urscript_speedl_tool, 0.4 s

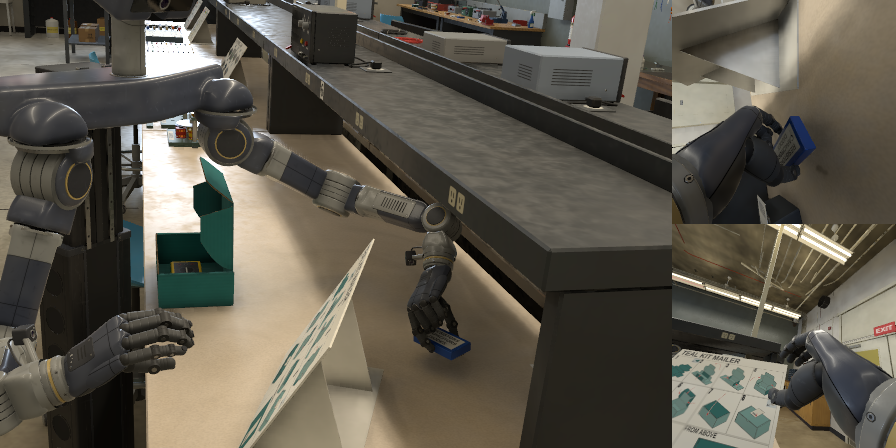R -183 507 907, 86 25 44, 37 -91 -20, 52, tips 15 13 124, 21 80 125, 4 80 125, -12 81 121, -27 82 109. L 249 683 1306, 45 80 -39, 76 -11 65, 34, tips 15 -13 124, 15 -77 125, 6 -45 63, -10 -42 56, -22 -42 51. Base. Camera 1623, 2 33 94, 100 -7 0

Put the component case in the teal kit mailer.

speedl(in_tool([0.001, 0.001, 0.001, 0.00, 0.00, 0.00]), a=5) # right
rq_move(116) # right
set_thumb([0.000, 0.000, 0.000]) # right
set_index([0.000, 0.000, 0.000]) # right
set_middle([0.000, 0.000, 0.000]) # right
set_ring([0.000, 0.000, 0.000]) # right
set_little([0.000, 0.000, 0.000]) # right
speedl(in_tool([0.125, -0.049, -0.150, -0.55, -0.13, -0.24]), a=5) # left
rq_move(207) # left
set_thumb([0.000, 0.000, 0.000]) # left
set_index([0.000, 0.000, 0.000]) # left
set_middle([0.000, 0.000, 0.000]) # left
set_ring([0.000, 0.000, 0.000]) # left
set_little([0.000, 0.000, 0.000]) # left
set_base([0.000, 0.000, 0.000])
